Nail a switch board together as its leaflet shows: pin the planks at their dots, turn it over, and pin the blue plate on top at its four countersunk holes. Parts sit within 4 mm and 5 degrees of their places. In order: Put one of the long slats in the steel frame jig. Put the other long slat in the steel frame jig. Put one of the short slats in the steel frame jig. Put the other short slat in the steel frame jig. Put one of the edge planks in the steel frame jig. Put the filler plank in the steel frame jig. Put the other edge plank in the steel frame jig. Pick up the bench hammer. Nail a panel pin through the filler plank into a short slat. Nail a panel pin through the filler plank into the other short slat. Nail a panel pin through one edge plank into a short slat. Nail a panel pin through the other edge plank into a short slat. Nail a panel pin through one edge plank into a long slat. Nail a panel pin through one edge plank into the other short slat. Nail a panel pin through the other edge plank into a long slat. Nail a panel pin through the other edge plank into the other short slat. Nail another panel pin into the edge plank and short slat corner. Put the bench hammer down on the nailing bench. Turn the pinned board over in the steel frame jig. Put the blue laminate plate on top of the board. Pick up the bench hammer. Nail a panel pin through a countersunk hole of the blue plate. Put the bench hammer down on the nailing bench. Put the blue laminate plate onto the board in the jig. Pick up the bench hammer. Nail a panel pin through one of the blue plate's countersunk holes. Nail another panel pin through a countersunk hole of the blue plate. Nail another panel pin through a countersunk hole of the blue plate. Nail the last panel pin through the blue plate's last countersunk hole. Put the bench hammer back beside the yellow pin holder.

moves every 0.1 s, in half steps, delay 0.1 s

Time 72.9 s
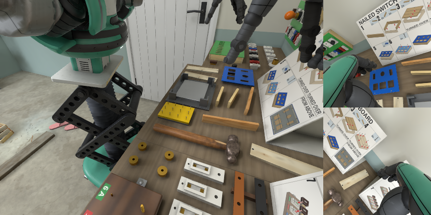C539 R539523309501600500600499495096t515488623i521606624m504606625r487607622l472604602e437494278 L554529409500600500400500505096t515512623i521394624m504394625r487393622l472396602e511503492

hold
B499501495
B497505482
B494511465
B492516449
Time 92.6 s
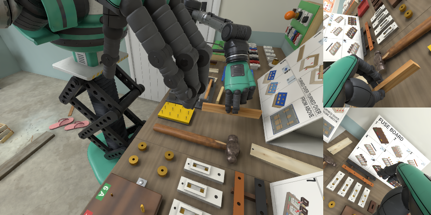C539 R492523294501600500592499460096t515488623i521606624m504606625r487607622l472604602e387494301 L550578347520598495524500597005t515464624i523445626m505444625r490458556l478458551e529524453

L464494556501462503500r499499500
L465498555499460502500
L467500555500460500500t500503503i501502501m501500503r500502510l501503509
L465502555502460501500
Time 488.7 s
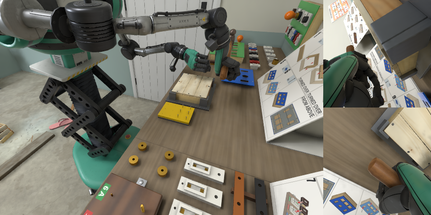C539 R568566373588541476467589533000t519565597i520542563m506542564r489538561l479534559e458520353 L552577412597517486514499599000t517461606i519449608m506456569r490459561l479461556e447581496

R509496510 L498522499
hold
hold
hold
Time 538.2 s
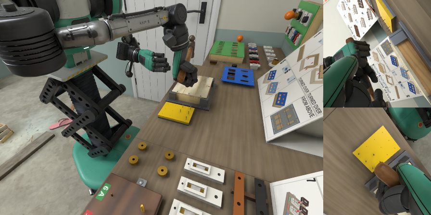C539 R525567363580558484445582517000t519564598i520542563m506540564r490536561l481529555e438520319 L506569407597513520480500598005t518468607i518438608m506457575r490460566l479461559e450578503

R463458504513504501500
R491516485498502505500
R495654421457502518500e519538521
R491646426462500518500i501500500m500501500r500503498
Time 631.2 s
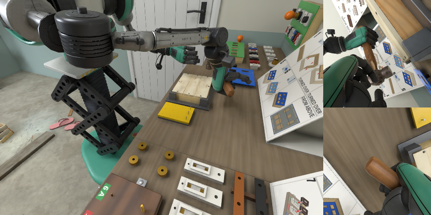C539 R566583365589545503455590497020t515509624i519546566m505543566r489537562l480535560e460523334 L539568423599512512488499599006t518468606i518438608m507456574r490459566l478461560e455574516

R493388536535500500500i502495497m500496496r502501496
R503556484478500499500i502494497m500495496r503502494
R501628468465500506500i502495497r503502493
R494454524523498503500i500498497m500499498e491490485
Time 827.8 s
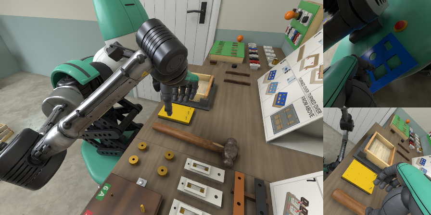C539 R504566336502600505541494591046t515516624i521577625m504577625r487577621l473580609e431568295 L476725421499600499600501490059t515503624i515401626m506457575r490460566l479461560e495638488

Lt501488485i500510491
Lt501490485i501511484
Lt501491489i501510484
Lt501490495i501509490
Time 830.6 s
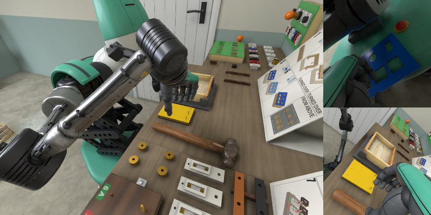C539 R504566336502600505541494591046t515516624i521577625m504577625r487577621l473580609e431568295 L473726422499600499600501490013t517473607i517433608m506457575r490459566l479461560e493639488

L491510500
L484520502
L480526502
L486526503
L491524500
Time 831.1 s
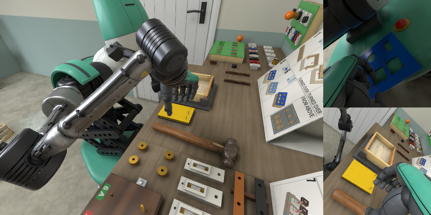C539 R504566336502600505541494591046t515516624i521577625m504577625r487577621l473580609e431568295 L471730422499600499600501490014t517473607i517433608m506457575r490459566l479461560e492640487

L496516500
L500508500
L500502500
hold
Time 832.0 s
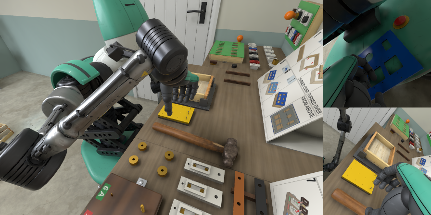C539 R504566336502600505541494591046t515516624i521577625m504577625r487577621l473580609e431568295 L470732422499600499600500490014t517473607i517433608m506457575r490459566l479461560e491641486

hold
Lt503501500i501501501
L500498500
hold
Lt502500500i501502500
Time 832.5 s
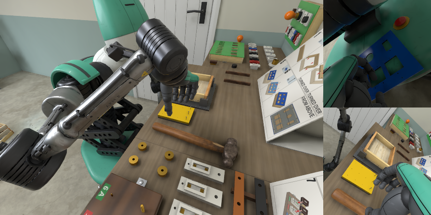C539 R504566336502600505541494591046t515516624i521577625m504577625r487577621l473580609e431568295 L470732422499600499600501490014t519474607i518433609m506457575r490459566l479461560e491640486

Lt502500500
hold
Lt502500500i501502500
hold
Lt502501500i501502500
Li501502500
Lt502501500
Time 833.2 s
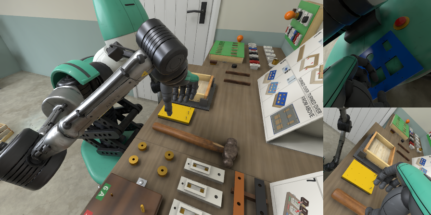C539 R504566336502600505541494591046t515516624i521577625m504577625r487577621l473580609e431568295 L470732422499600499600501490012t523474607i520437609m506457575r490459566l479461560e491640487

Li501502500
Li501502499
Lt510500499i501509497
hold
Lt510500498i500508497
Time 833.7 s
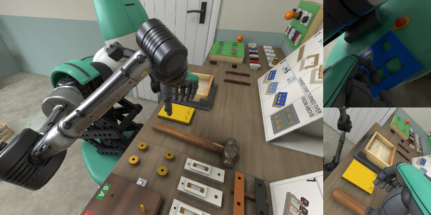C539 R504566336502600505541494591046t515516624i521577625m504577625r487577621l473580609e431568295 L470732422499600499600501490010t530475606i522444607m506457575r490459566l479461560e491640487

Lt509500498i499508497
Lt509500498i499508497
Lt509500498i499508496
Lt509500498i499507496
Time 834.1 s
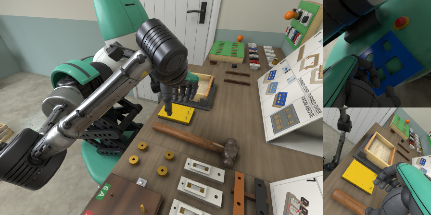C539 R504566336502600505541494591046t515516624i521577625m504577625r487577621l473580609e431568295 L470732422499600499600501490004t542475604i521454603m506457575r490459566l479461560e491640487

Lt503500499i499506500
Lt509500496i499506499
Lt509499496i499506498
Lt509499496i499507496
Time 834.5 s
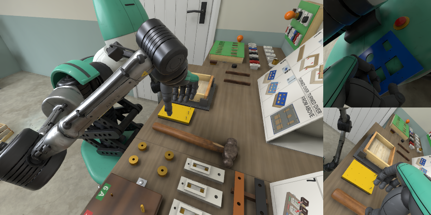C539 R504566336502600505541494591046t515516624i521577625m504577625r487577621l473580609e431568295 L470732422499600499600501490000t551475601i520462601m506457575r490459566l479461560e491640487

Lt506499497i500505497
hold
hold
hold
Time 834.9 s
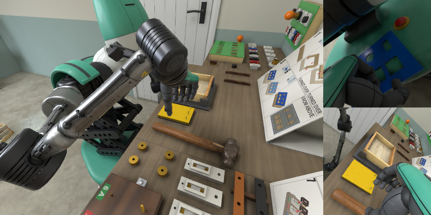C539 R504566336502600505541494591046t515516624i521577625m504577625r487577621l473580609e431568295 L470732422499600499600501490000t559474597i520468598m506457575r490459566l479461560e491640487

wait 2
L495506502
L490510502
L488514501
L494514499
L498510499
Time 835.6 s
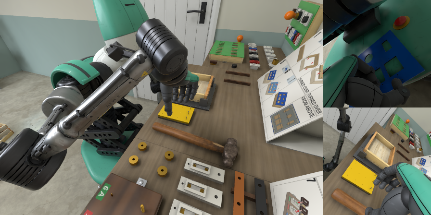C539 R504566336502600505541494591046t515516624i521577625m504577625r487577621l473580609e431568295 L468733422499600499600501490000t559474597i520468598m506457575r490459566l479461560e490641486

hold
hold
hold
hold
Lt489499505i501489506
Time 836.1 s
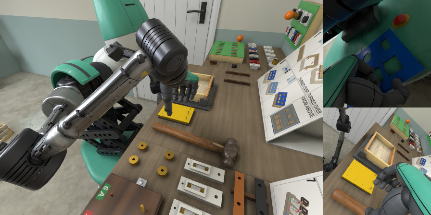C539 R504566336502600505541494591046t515516624i521577625m504577625r487577621l473580609e431568295 L468735422499600499600501490000t559474597i520468598m506457575r490459566l479461560e490641485

Lt466498509i499468510
Lt463503509i498467509
Lt474508505i497473504
Lt483509501i497484500
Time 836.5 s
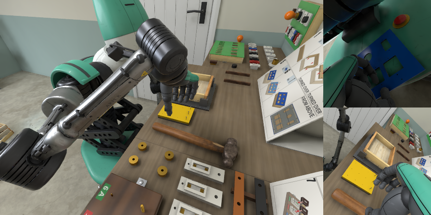C539 R504566336502600505541494591046t515516624i521577625m504577625r487577621l473580609e431568295 L468734422499600499600500490012t526474605i519437608m506457575r490459566l479461560e490641485

Lt489509501
Lt491506500
Lt498502500
Lt501498500
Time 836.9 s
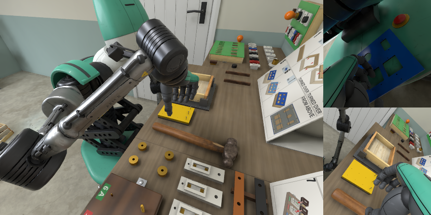C539 R504566336502600505541494591046t515516624i521577625m504577625r487577621l473580609e431568295 L468735422499600499600500490027t512483606i517426607m506457575r490459566l479461560e490641485

Lt505498500
hold
Lt502499500
hold
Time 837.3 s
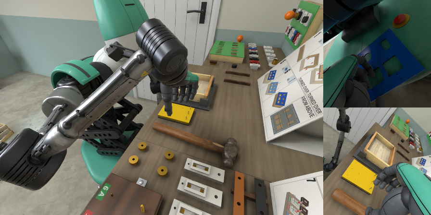C539 R504566336502600505541494591046t515516624i521577625m504577625r487577621l473580609e431568295 L468735422499600499600501490025t516481606i517425607m506457575r490459566l479461560e490641485

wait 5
Lt501496500i500505501
hold
Li500505500
Lt500503500i501505500
Lt499503500i500505500
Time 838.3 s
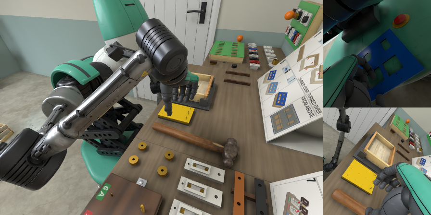C539 R504566336502600505541494591046t515516624i521577625m504577625r487577621l473580609e431568295 L468735422499600499600501490019t517478607i517430608m506457575r490459566l479461560e490641485

Lt499503500i500505500
Li501505500
Li501505500
Li501505500
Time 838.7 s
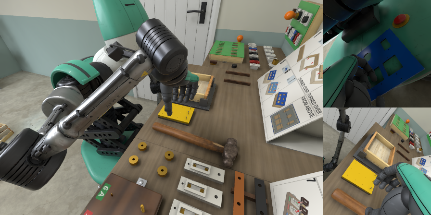C539 R504566336502600505541494591046t515516624i521577625m504577625r487577621l473580609e431568295 L468735422499600499600501490019t516481607i518436608m506457575r490459566l479461560e490641485

Li500505500
Li500505500
Li500505500
Li501505500
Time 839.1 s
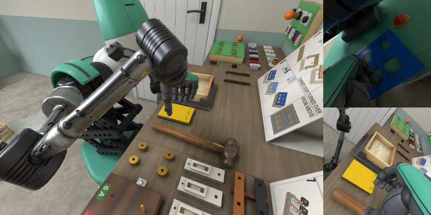C539 R504566336502600505541494591046t515516624i521577625m504577625r487577621l473580609e431568295 L468735422499600499600501490016t516481607i518442608m506457575r490459566l479461560e490641485

Li500503500
Lt500498500i500502499m500499499r500500499l500500499
Lm500499500r500501500l499500500
Lt501495500
Lt500499500
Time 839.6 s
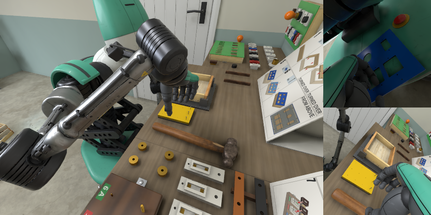C539 R504566336502600505541494591046t515516624i521577625m504577625r487577621l473580609e431568295 L468735422499600499600500490014t516479607i519445608m506456574r490460566l478461559e490641485

Lt501497499i501504498m500500499r500499499l501500499
Lt500496498i501507496m500500497r500500497l501499497
Lt500495498i501508496
Lm500500497r500500497l501499497
Lm500500497r500500497
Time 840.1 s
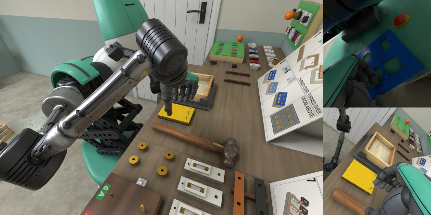C539 R504566336502600505541494591046t515516624i521577625m504577625r487577621l473580609e431568295 L468734422500600499600500490013t516478608i518444609m506456572r490460563l479460557e490641485

Lm500500497l500500498
Lm500500497r500500497l500500498
hold
Lm500500497r500499497l500499498
hold
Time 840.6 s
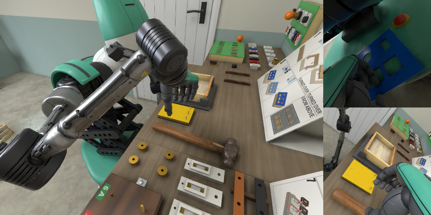C539 R504566336502600505541494591046t515516624i521577625m504577625r487577621l473580609e431568295 L468734422500600499600500490013t516478608i518444609m506456567r490460560l479460554e490641485

Li502508496m500500497r500499498l500499498
hold
L497498501
L499494502m500499498r500499499l500500499
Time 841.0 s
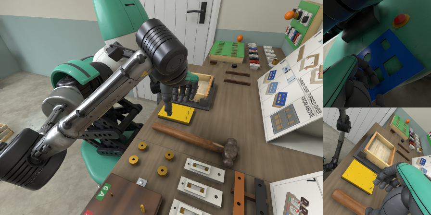C539 R504566336502600505541494591046t515516624i521577625m504577625r487577621l473580609e431568295 L468734422500600498600500490013t517477608i519444609m506456564r490459557l478458552e490641485

L499492502
L500490500
Lr500499499
L500496500
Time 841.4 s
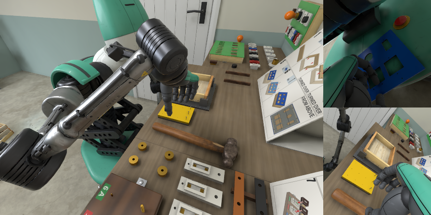C539 R504566336502600505541494591046t515516624i521577625m504577625r487577621l473580609e431568295 L468733422499600499600501490013t517477608i520444609m506455562r490458557l478458551e490641486

hold
hold
L513500499
L524500500
L531498498
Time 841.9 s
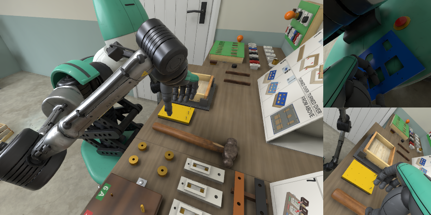C539 R504566336502600505541494591046t515516624i521577625m504577625r487577621l473580609e431568295 L469733422499600499600501490013t517477608i520444609m506455562r490457556l478458551e490641486

L530498500
L533500499
L533500499
L531498498
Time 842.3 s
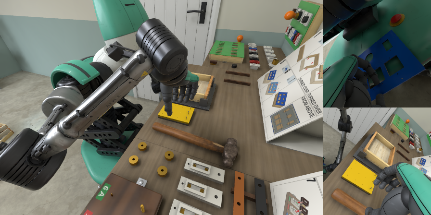C539 R504566336502600505541494591046t515516624i521577625m504577625r487577621l473580609e431568295 L475733422499600499600501490013t517477608i520444609m506455562r490457556l478458551e493640485

L533498499
L533500499
L533500499
L530500500
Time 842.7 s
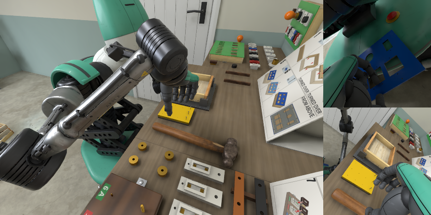C539 R504566336502600505541494591046t515516624i521577625m504577625r487577621l473580609e431568295 L482733422499600499600501490013t517477608i520444609m506455562r490457556l478458551e495639484

L531498498e519494491
L531498498e517494490
L529498499e512496492
Le504500495
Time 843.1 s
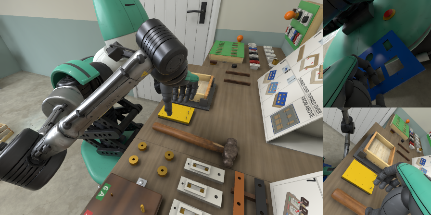C539 R504566336502600505541494591046t515516624i521577625m504577625r487577621l473580609e431568295 L488733422499600499600501490013t517477608i520444609m506455562r490457556l478458551e498638482

L504500500
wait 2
L500498500
L500500500
L500504500
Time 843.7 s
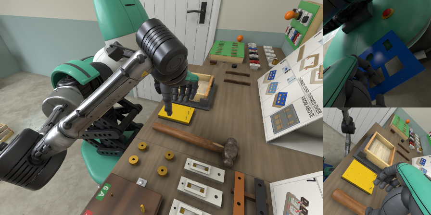C539 R504566336502600505541494591046t515516624i521577625m504577625r487577621l473580609e431568295 L490733421499600499600501490013t517477608i520444609m506455562r490457556l478458551e498638482

L500506500
L500506500
L500506500
L500506500
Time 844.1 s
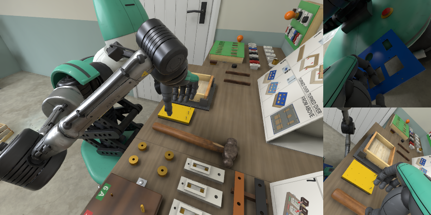C539 R504566336502600505541494591046t515516624i521577625m504577625r487577621l473580609e431568295 L490734421499600499600501490013t517477608i520444609m506455562r490457556l478458551e498639481

L500504500
hold
hold
L500498500
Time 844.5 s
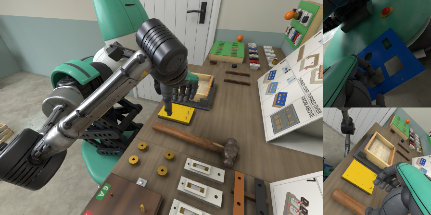C539 R504566336502600505541494591046t515516624i521577625m504577625r487577621l473580609e431568295 L490735421499600499600501490013t517477608i520444609m506455562r490457556l478458551e498639480

L500494500
L499492502
L500492500
hold
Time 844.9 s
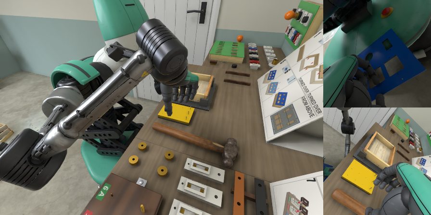C539 R504566336502600505541494591046t515516624i521577625m504577625r487577621l473580609e431568295 L490734421499600499600500490013t517477608i520444609m506455562r490457556l478458551e498639481

hold
hold
B496500500
B484500500
B468500500
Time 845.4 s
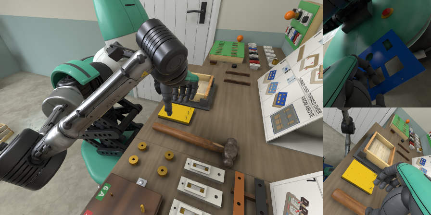C539 R504566336502600505541494591046t515516624i521577625m504577625r487577621l473580609e431568295 L490733421499600499600501490013t517477608i520444609m506455562r490457556l478458551e498638481

B454500500
B447500500
B447500500
B455500500
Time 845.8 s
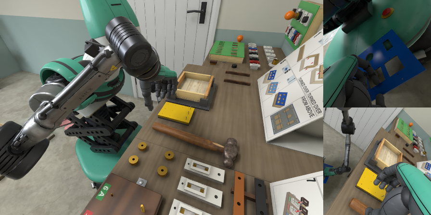C539 R489566343502600505541494591046t515516624i521577625m504577625r487577621l473580609e416568302 L475733428499600499600500490013t517477608i520444609m506455562r490457556l478458551e483638488

B469500500
hold
hold
hold
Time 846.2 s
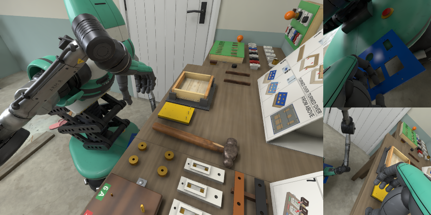C539 R476566348503600505541494591046t515516624i521577625m504577625r487577621l473580609e404568307 L463733433500600499600500490013t517477608i520444609m506455562r490457556l478458551e470638493

hold
hold
hold
hold
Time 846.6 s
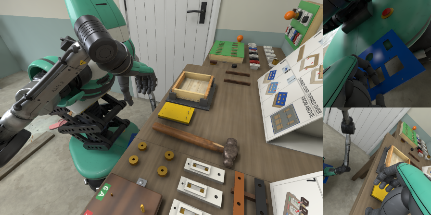C539 R477566348502600505541494591046t515516624i521577625m504577625r487577621l473580609e404568307 L463733433499600499600500490013t517477608i520444609m506455562r490457556l478458551e471638493

hold
hold
hold
B495500500
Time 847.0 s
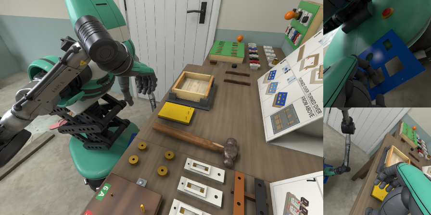C539 R477566348502600505541494591046t515516624i521577625m504577625r487577621l473580609e404568307 L463733433499600499600501490013t517477608i520444609m506455562r490457556l478458551e471638493

B483500500
B466500500
B452500500
B445500500
